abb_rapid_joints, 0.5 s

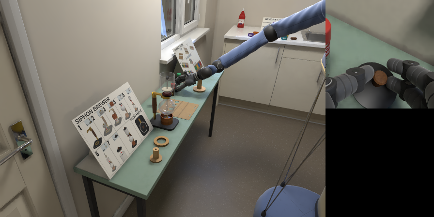R joints 53 42 -88 82 5 -40 153, 998 -274 39, 85 0 -53, 21 -92 32, 18, tips 0 -20 177, 15 20 178, -15 20 178. Torso joints 820. Base. Camera 423 1225 775, 36 -79 -50, -91 -41 0
MoveAbsJ [53.0,41.8,-88.4,82.5,5.2,-40.4,152.5], vmax, fine, tool0;
g_MoveTo 17.6;
Set_thumb [0.0,-20.0,177.2];
Set_index [15.2,19.8,178.2];
Set_middle [-15.2,20.5,178.4];
Set_torso [820.1];
Set_base [0.0,0.0,0.0];

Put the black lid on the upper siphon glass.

MoveAbsJ [52.9,41.6,-88.4,82.2,5.4,-40.3,152.5], vmax, fine, tool0;
g_MoveTo 0.0;
Set_thumb [0.0,-6.9,171.9];
Set_index [15.2,10.6,175.0];
Set_middle [-15.2,9.5,174.4];
